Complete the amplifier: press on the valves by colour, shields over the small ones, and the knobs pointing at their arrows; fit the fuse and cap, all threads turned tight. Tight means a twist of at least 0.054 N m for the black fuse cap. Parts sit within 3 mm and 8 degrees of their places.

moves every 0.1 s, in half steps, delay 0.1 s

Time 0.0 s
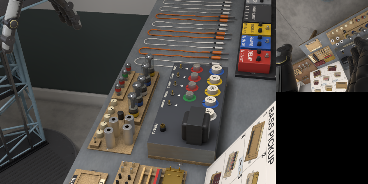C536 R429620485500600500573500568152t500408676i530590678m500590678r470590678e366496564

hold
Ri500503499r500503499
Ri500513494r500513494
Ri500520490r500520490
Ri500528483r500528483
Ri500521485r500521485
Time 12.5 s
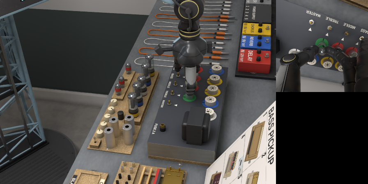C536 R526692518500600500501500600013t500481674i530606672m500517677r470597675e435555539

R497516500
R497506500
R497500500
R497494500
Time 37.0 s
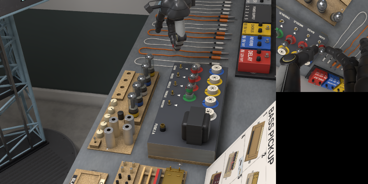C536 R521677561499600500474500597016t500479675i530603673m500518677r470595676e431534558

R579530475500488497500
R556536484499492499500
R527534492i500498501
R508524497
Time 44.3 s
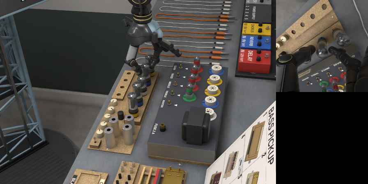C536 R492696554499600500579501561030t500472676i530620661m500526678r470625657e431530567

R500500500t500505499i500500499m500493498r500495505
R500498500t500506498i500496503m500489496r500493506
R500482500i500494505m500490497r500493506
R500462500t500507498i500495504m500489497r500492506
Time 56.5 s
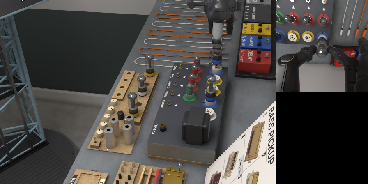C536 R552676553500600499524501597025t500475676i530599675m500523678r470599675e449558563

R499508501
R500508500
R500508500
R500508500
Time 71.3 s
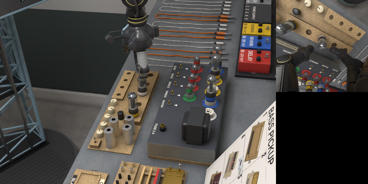C536 R488692540500600500483500598040t500467676i530625657m500530678r470624657e420531546

R499542501
R499532501t500502500m500499500
R497518500t500505500m500496500
R497508500t500508500m500492500
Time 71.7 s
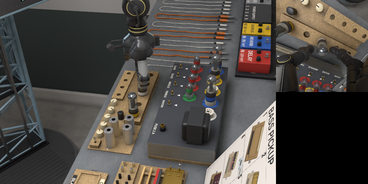C536 R488699540500600500483500599039t500468676i530625657m500530678r470624657e423534545

Rt500503500m500498500
R500500500t500504499i500499501m500496499r500498502
Rt500506498i500495504m500491497r500494505
R500498500t500508498i500492507m500488497r500493506
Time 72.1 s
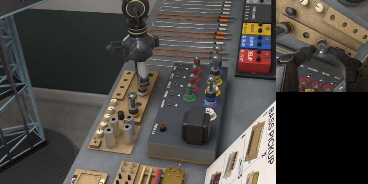C536 R488699540500600500483500599027t500474675i530623658m500524677r470622659e424535545

R500484500i500493506r500492506
R501464499i500492506r500492506
R505436494t500507498i500491506r500492506
R512418487500498500500i500493505m500490497r500492505
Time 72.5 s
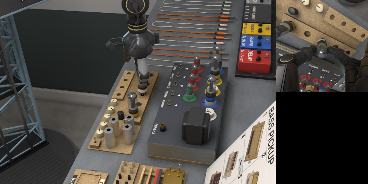C536 R488693539500600500483500599025t500475675i530612667m500523677r470613666e420531546

R535416469500494500500i500492505r500492505
R554428452500490500500i500492505r500492505
R569448436501488501500r500492505
R576462429501488501500i500495503r500492504e515534473
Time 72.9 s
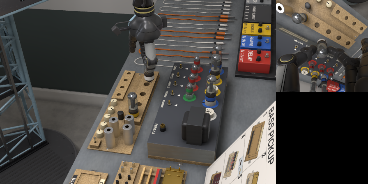C536 R498677531500600500477500597025t500475675i530604672m500523677r470603672e415529542

R580470427500486500500e526544472
R580474427499486499500i500497501r500495502
R579476426499486499500
R580476424499486499500i500498501r500497501
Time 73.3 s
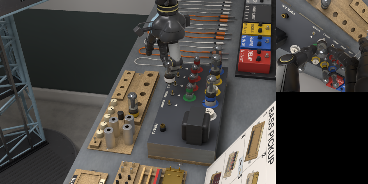C536 R512672518500600500469500595025t500475675i530600674m500523677r470597675e419536538

R581478426499484499500i500496502
R579482429499486499500
R574498430499486499500
R566518439499488499500
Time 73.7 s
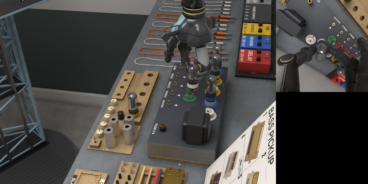C536 R530668501500600501457499591025t500475675i530596676m500523677r470594676e429554531

R548544458499492499500
R528558477499496499500
R511550491
R501532499
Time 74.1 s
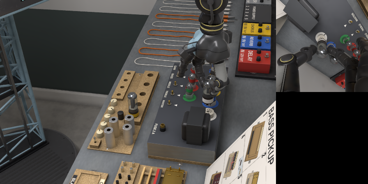C536 R537677494499600501454499589025t500475675i530596676m500523677r470594676e436569529

hold
R499502501
hold
hold
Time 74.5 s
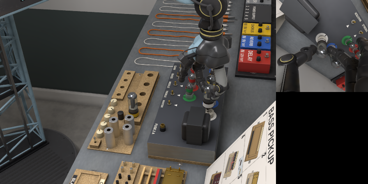C536 R537679494500600500454500589025t500475675i530596676m500523677r470594676e436569529

R500500500
R500504500
R500508500500502500500
R499510501
R499510501500502500500
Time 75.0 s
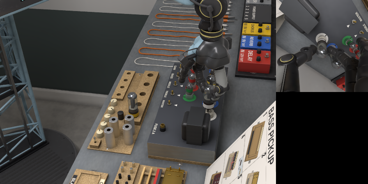C536 R537680494500600500454500589025t500475675i530596676m500523677r470594676e436569529

R500510500
R500510500
R500508500
R499508501
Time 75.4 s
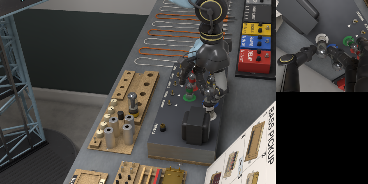C536 R537682495500600500455500589025t500475675i530596676m500523677r470594676e436570529

R500508500
R500510500
hold
hold
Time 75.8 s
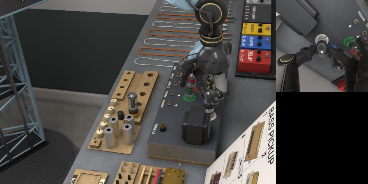C536 R537684495500600500455500589025t500475675i530596676m500523677r470594676e437571529

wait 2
R500502500t500513496i500503498m500479492r500505498
R497504500t500522491i500504498m500466484r500506498
R499510501t500527489i500502499m500461480r500503499
R500518500i500499500m500461480r500499501
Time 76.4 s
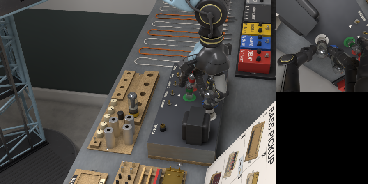C536 R537685495500600500455500589023t500475675i530599675m500522677r470599674e437571529

R500524500i500497501r500496501
R499530501t500526489i500497501r500497501
R499532501r500498501
R500528500
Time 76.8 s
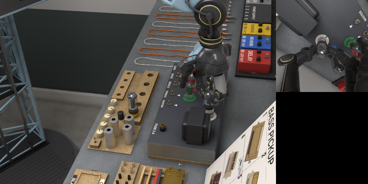C536 R537685494500600500455500589023t500476675i530596675m500522676r470595676e437572529

R500520500
R499510501
R499502501
R499498501
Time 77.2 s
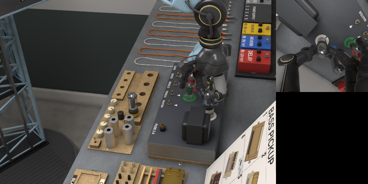C536 R537685494500600500455500589023t500476675i530596676m500522676r470595676e437572529

R500496500
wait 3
R500500500t500520492m500470487
Rt500507498m500489497
Rt500499500m500500501
R500498500m500501500
R500486500t500499500
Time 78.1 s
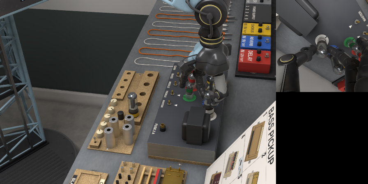C536 R537685494500600500455500589027t500474675i530596676m500524678r470595676e437572529

R499470501t500501499m500498499
R494452503t500500499m500500499
R486444503t500496499i500502499m500504499r500502499
R462454511500502500500t500494500i500514492m500506500r500515492
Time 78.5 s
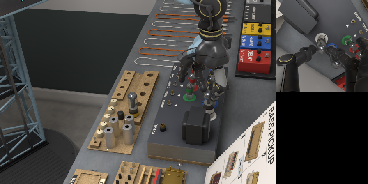C536 R537678495500600500455500589027t500474675i530596676m500524677r470595676e435568529

R433474519t500494501i500517491m500505501r500517491
R409490527500502500500i500516490m500503501r500516490
R399498531500502500500i500514491m500502501r500514490
R395506533i500512491r500512491
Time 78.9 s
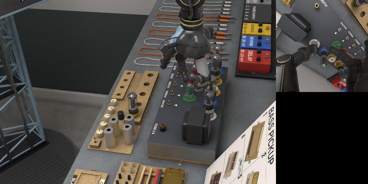C536 R520673500501600499457501590039t500468675i530615664m500530678r470615665e423549529

R396508531501502501500i500509493r500509492
R395508530501504501500
R395508530i500503497r500504496
R396512531503502503500r500503497
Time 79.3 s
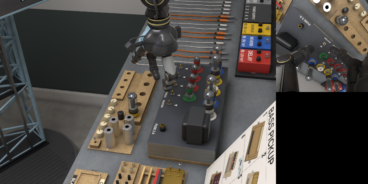C536 R498675506501600499459502591040t500468675i530623658m500530678r470620661e411535531

R402520531503502503500r500503497
R423530523i500503497r500503497
R445536517501502501500i500504496r500503497
R473534508r500506495
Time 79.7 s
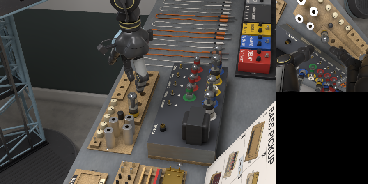C536 R483680511500600499459501591040t500468675i530622660m500530678r470619662e405529532

R490526502
R499514501i500503497r500505496
Rr500503497
R500500500
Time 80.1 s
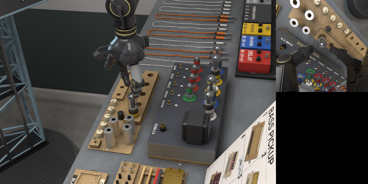C536 R481684512500600500460500592040t500468675i530621660m500530678r470623658e406530531

hold
R500502500i500503497
R500510500500502500500
R499520499500506500500
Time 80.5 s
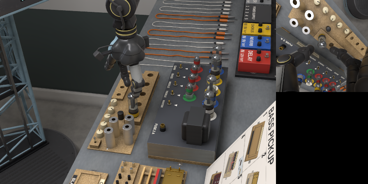C536 R481685512500600500460500592040t500468675i530620661m500530678r470625657e406531531

R500536497i500503497
R501544499500504500500
R501542501i500503497
R499532501t500501500i500506495m500499500
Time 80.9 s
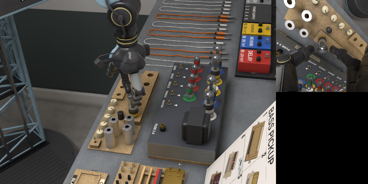C536 R481692511500600500463500593040t500468675i530619662m500530678r470625657e409534529

R499518499t500504500m500495500
R499508499t500508500m500492500
R500502500t500506500m500498500
Rt500502500i500500499m500496499r500498502
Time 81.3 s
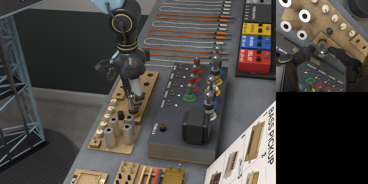C536 R481696511500600500463500593030t500472675i530624658m500525678r470625657e411537528

Rt500505499i500496503m500491497r500493506
R500496500t500506498i500492506m500487496r500493506
R500482500t500507498i500493506m500489497r500492506
R501462501t500507498i500495504r500492506
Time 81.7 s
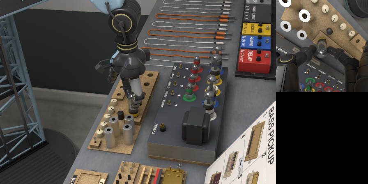C536 R481695512500600500463500593025t500474675i530614666m500523677r470619662e411537528

R506434500i500497502r500492506
R513412501i500497502r500492505
R533404506500498500500r500492505
R557410513i500498501r500492505
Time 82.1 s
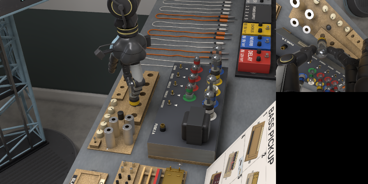C536 R484679512500600500463500593025t500474675i530609669m500523677r470607670e405529532

R584430516500496500500i500497502r500492505e523498525
R600452517500496500500i500497502r500493504
R608468520500494500500i500497502
R610474521500494500500
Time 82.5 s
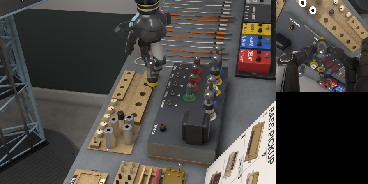C536 R503667515500600500460500592025t500474675i530606672m500523677r470599675e412531536

R611478522500494500500i500499500r500498501
R611478522500496500500
R612482521500496500500i500499500
R608486520499494499500i500496502r500499500
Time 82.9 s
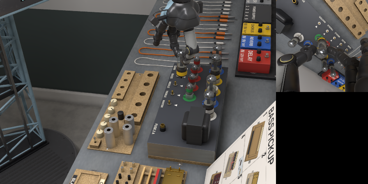C536 R525662520499600501457499590025t500474675i530604672m500523677r470598675e425542539

R601508518
R588530517499496499500i500495502r500499500
R560556510i500496502r500498501
R531568505
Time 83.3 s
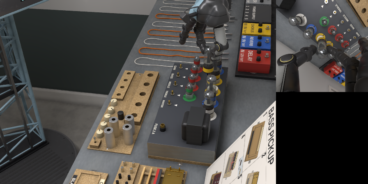C536 R544667523499600500454499589025t500474675i530599675m500523677r470596676e438557542

R510556501i500496502
R501534501
R500514500
hold
